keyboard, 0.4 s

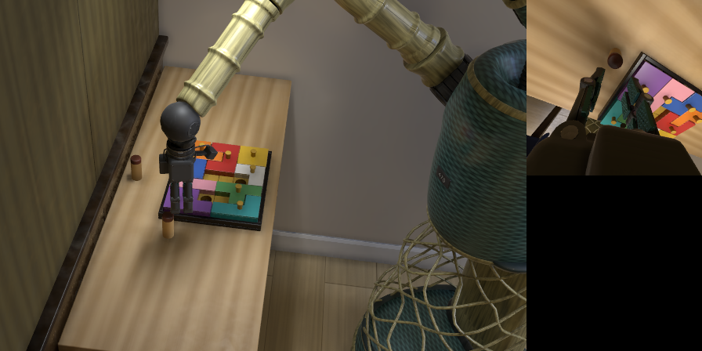R -111 1178 1263, 1 100 1, -11 -1 99, 42. Camera 1291, 5 65 76, 100 -7 0

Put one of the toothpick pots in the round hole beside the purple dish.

> a28 f10 s10 q2
